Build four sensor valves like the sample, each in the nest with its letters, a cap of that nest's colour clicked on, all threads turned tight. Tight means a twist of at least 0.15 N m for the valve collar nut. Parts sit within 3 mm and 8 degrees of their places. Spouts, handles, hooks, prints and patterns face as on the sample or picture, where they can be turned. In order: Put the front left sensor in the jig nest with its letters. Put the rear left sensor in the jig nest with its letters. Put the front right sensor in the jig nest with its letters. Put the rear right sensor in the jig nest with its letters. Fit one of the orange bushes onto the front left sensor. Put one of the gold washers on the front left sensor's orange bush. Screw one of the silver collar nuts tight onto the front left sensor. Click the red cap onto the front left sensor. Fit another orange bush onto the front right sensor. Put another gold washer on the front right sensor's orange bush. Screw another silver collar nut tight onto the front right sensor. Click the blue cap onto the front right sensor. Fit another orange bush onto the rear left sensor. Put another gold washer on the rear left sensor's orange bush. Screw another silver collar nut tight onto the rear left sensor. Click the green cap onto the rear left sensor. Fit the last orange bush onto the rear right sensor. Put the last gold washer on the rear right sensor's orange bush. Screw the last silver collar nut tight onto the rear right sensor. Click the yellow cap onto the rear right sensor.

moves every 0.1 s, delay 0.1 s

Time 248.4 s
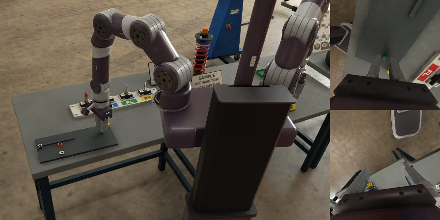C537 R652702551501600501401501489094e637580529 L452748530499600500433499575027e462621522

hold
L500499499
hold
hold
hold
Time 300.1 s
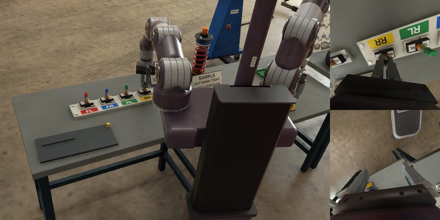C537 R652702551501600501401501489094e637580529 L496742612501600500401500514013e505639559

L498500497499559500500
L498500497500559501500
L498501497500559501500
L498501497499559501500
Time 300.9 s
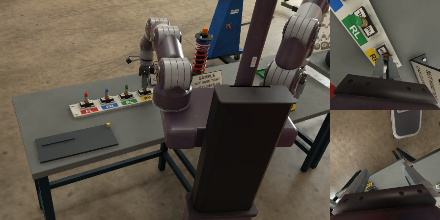C537 R652702551500600501401501489094e637580529 L496742612500600500532500595013e505639560

L498501498500559501500
L498501498500555501500
L498501499500535500500
L498501499500513500500
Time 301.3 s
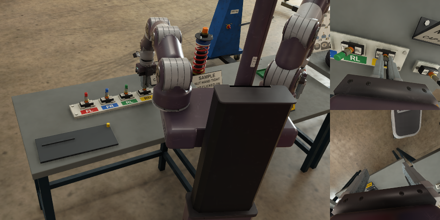C537 R652702551500600501401501489094e637580529 L496742612500600500591500542013e505639559

hold
hold
L498501499500499501510
hold
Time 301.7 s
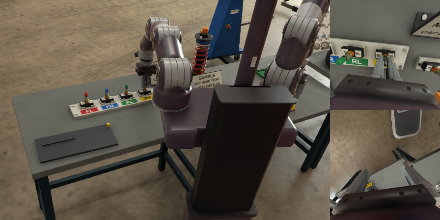C537 R652702551500600501401501489094e637580529 L496742612500600500593500538013e505639560

hold
hold
L500498498500496500500
L501498498501476500500
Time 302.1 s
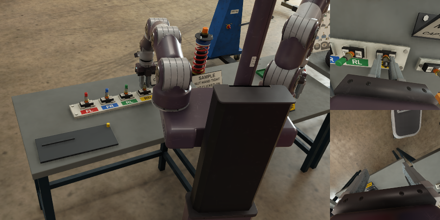C537 R652702551501600500401501489094e636580529 L496743612499600500592501539023e505639560

L500499499501454500500
L500499500501444499500
L500499499500442499500
L500499499500441500500
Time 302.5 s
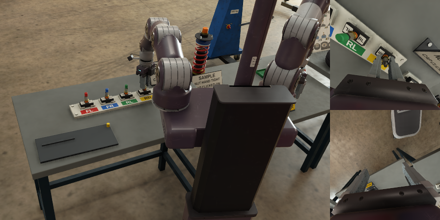C537 R652702551501600501401501489094e636580529 L496742612500600501548499588023e505639559

L500499499500442500500
L500499499500442500500
L499499499500441500500
L500499499500441500500
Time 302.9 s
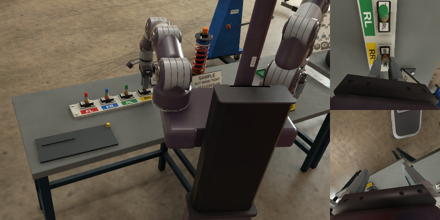C537 R652702551501600500401501489094e637580529 L496742612500600501474499597023e505639559

L500499499500442500500
L500499499500442500500
L500499499500442500500
L500499499500442500500
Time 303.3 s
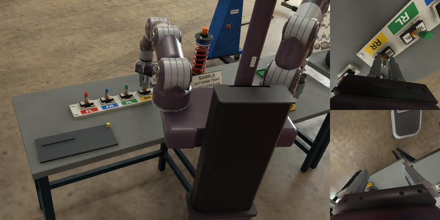C537 R652702551501600500401501489094e637580529 L496742612500600501409499542023e505639559

L499499499500442500500
L499499499500442500500
L500499498500442500500
L500499498501442500500
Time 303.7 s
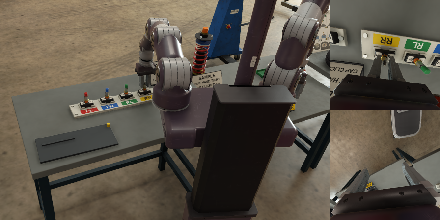C537 R652702551501600500401501489094e637580529 L496742612499600500414500448023e505639560

L500499499501441500500
L500498499500442500500
L500499499500442500500
L500499499501441500500
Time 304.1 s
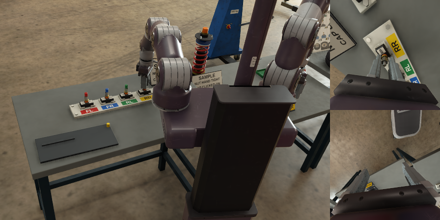C537 R652702551501600501401501489094e637580529 L496742612500600500474500404023e505639559

L500499499501441500500
L499499499500442500500
L499499499500446500500
L500499499500466500500
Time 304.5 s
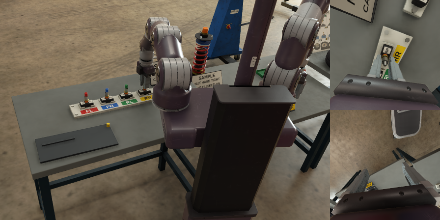C537 R652702551501600501401501489094e637580529 L496742612500600500557500418023e505639559

L500499499500488500485
L500499499501498500500
hold
hold
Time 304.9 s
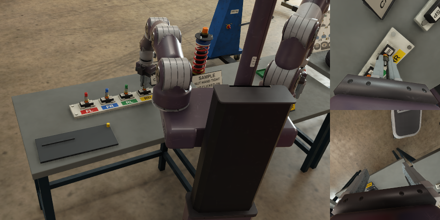C537 R652702551501600501401501489094e637580529 L496742612500600501580501439014e505639559

L500499499500504500500
L500499499500521500500
L500499499500541500500
L500499499500553499500
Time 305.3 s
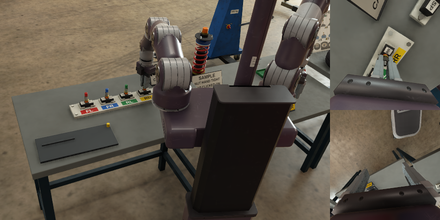C537 R652702551501600500401501489094e637580529 L496742612500600501565501424013e505639559

L500499499500557499500
L499499499500559500500
L499500498500560500500
L500500498500560500500
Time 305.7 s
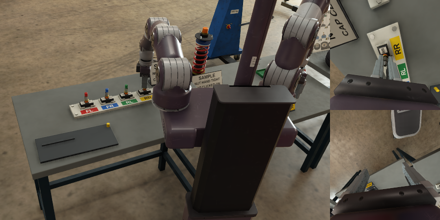C537 R652702551501600500401501489094e637580529 L496742612500600501484501401013e505639559

L500499498500560500500
L499500498499560500500
L499500498499559500500
L499500498500559500500
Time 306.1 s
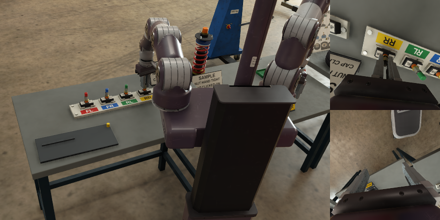C537 R652702551501600501401501489094e637580529 L496742612501600500413501450013e505639559

L499500498500560500500
L499500498500560500500
L498500498500560500500
L498500498500560501500
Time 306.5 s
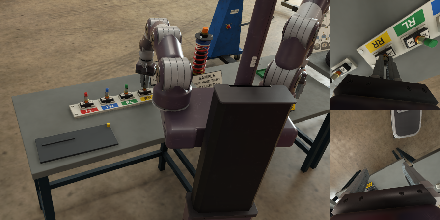C537 R652702551500600500401501489094e637580529 L496742612501600500407501536013e505639559

L498500498500560501500
L498500498500560501500
L497500498500560501500
L497500499500560501500
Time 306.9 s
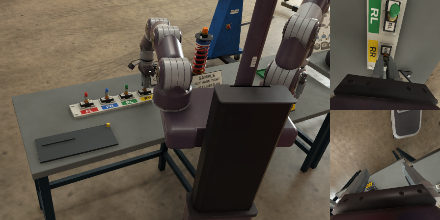C537 R652702551500600500401501489094e637580529 L497742612500600500460500592013e505639560

L497500499500560501500
L497500499500559500500
L498500498500559500500
L498500498501556501500
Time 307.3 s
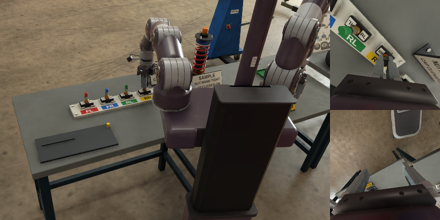C537 R652702551500600500401501489094e637580529 L496742612500600499555500583013e505640560

L498500499501549501500
L498500499500530500500
L498500499500511500500
hold
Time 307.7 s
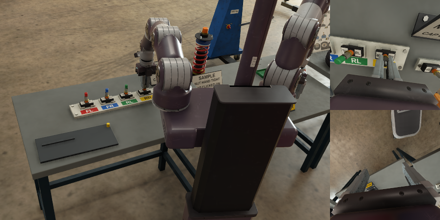C537 R652702551500600501401501489094e636580529 L496742612500600500592500540013e505639560

hold
L498500499500500501510
hold
L499500499500499500500
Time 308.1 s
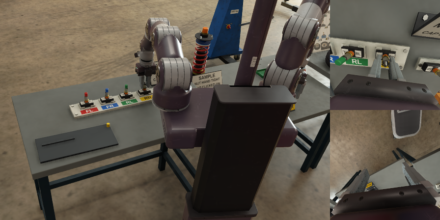C537 R652702551501600500401501489094e637580529 L496743612499600500592501538023e505639560

hold
L500499499500496500500
L500498499501476500500
L500499499501454500500
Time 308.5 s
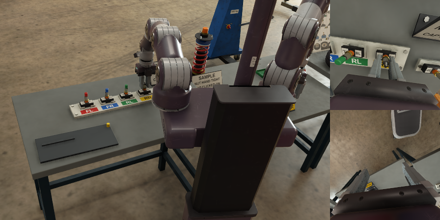C537 R652702551501600501401501489094e636580529 L496743612499600500589500545023e505640560

L500499499500443500500
L500499499500442500500
L500499499500442500500
L500499498500442500500
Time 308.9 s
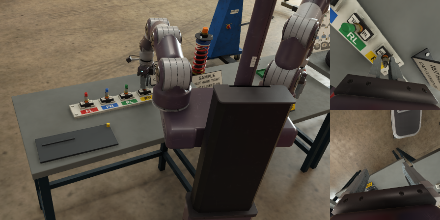C537 R652702551501600500401501489094e636580529 L496743612500600500527500596023e505639560

L500499499500442500500
L500499499500441500500
L500499499500441500500
L500499499500442500500
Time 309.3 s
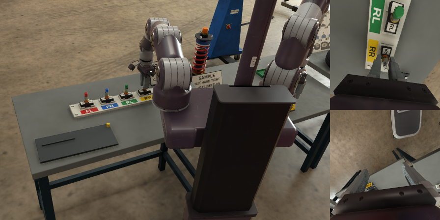C537 R652702551501600501401501489094e637580529 L496743612500600500444500583023e505639560

L500499499500442500500
L499499498500442500500
L499499498500441500500
L500499499501441500500
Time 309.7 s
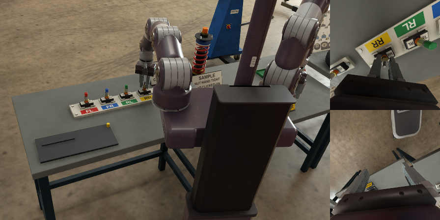C537 R652702551501600500401501489094e637580529 L496743612500600500401500510023e505639559

L500499499501442500500
L500498499500442500500
L500499499500442500500
L500499499500442500500
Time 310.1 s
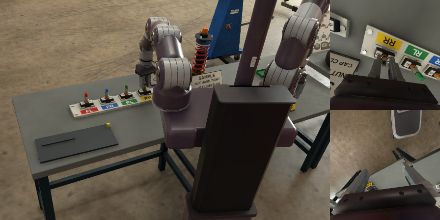C537 R652702551501600501401501489094e637580529 L496742612500600500428500430023e505639559

L500499499500441500500
L499499499501441500500
L500499499501442500500
L500499499500442500500
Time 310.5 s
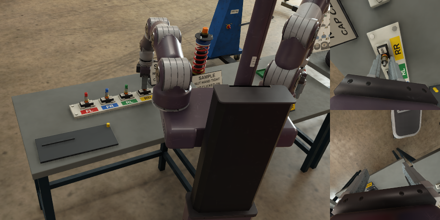C537 R652702551501600500401501489094e637580529 L496742611499600501508501400023e505639559

L500499499500442500500
L500499499500446500500
L500499499501466500500
L500499499501487500485
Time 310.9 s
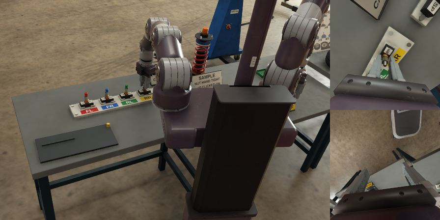C537 R652702551501600500401501489094e637580529 L496742612500600500573500431023e505639559

hold
hold
L499499499
L499499499500504500500
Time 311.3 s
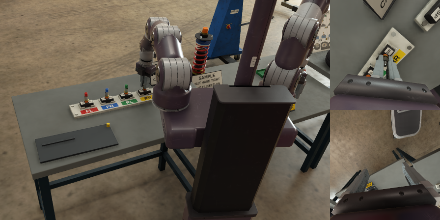C537 R652702551501600501401501489094e637580529 L496742612500600501580501440014e505639559

L500499499500525500500
L500499499500547500500
L500499499500556500500
L499499499500558499500
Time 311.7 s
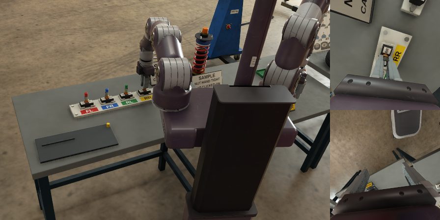C537 R652702551501600500401501489094e637580529 L496742612500600501554501416014e505639559

L499499499500558499500
L500499498500558500500
L500500498500558500500
L500500498500558500500
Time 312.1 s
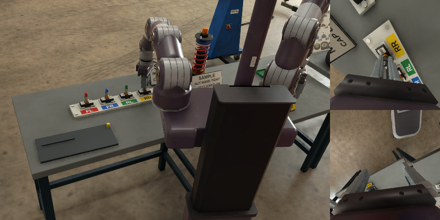C537 R652702551501600500401501489094e637580529 L496742612501600501471501404014e504639559

L499500498500559500500
L499500498499559500500
L499500498499558500500
L499500498500558500500
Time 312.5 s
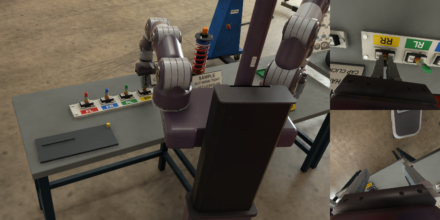C537 R652702551501600500401501489094e637580529 L496742612501600500408501462014e505640560

L499500498500559500500
L499500497500558500500
L499500497500558501500
L498500498499559501500
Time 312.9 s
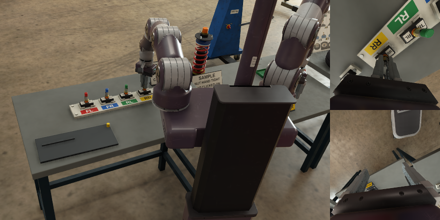C537 R652702551500600500401501489094e637580529 L496742612501600500411500545014e505640560

L498500498499559501500
L498500498500558500500
L498500498500558500500
L497500498500558501500
